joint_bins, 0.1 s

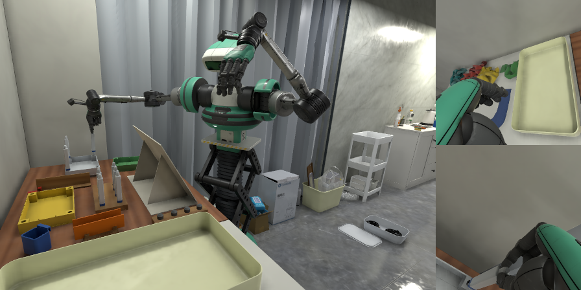R joints -11 81 21 82 -136 104 -77, 329 -705 193, 0 -1 -100, -50 -87 1, 0, tips 15 36 124, 16 58 126, 7 45 63, -10 43 56, -22 42 51. L joints 90 49 -40 103 66 -109 39, 500 239 461, 1 0 -100, -100 0 -1, 96, tips 15 12 123, 21 -106 124, 4 -106 125, -13 -107 122, -28 -104 102. Torso joints 275. Base. Camera 1134 553 479, -85 -47 -25, -49 87 4

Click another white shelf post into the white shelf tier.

129 134 119 126 135 124 132 0 128 128 128 128 128 128 128 128 128 128 128 128 128 128 128 128 128 128 128 128 128 128 255 128 128 128 128 128 128 128 128 128 128 128 128 128 128 128 128 128 128 128
